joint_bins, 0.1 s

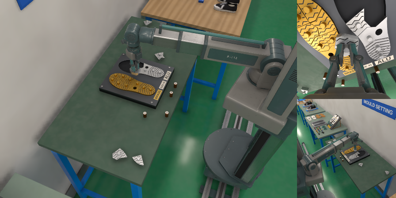R joints -24 93 97 97 1 -94 38, 646 263 959, -1 1 -100, -25 -97 0, 13. Torso joints 659. Base. Camera -13 1063 2009, 36 -50 -79, -82 -58 -1

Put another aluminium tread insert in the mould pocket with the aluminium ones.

134 127 129 129 128 129 108 1 128 128 128 128
